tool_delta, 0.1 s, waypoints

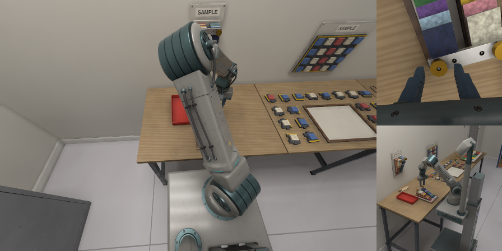R 164 581 528, 0 100 0, -99 0 14, 42. Base. Head -5 56. Camera 695, 0 83 56, 100 0 0

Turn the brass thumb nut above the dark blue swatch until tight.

R501499443500500499532 B501500500 E499500
